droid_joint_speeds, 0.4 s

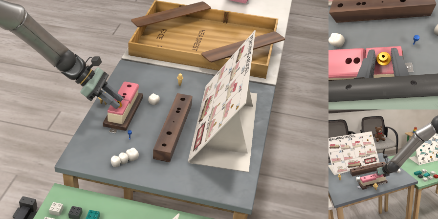R joints 48 32 -5 112 -89 39 -47, 277 -543 863, -25 -76 -60, -95 31 0, 28. Torso joints 414. Base. Camera -1187 -549 1979, 78 -8 -62, -8 -100 3

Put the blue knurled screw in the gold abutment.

[0.03, -0.28, 0.04, -0.07, 0.38, 0.06, -0.53, 0.75, 0.000, 0.000, 0.000, 0.000]
